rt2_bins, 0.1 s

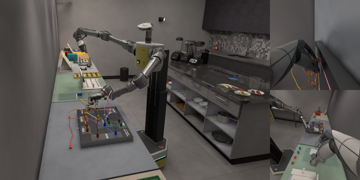R 553 -431 422, -41 19 -89, 42 91 1, 14, tips 16 29 122, 18 73 123, 7 47 80, -11 44 71. L 756 199 52, 46 67 -59, -87 48 -12, 3, tips 17 -37 122, 20 -63 123, 7 -49 67, -11 -47 60. Base. Camera 1321 1700 759, -52 -79 -32, -84 54 4

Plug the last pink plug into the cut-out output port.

0 128 128 128 128 128 128 220 128 128 128 128 128 128 128 128 128 128 128 128 128 128 128 128 128 128 245 128 130 128 127 127 128 128 128 128 128 128 128 128 128 128
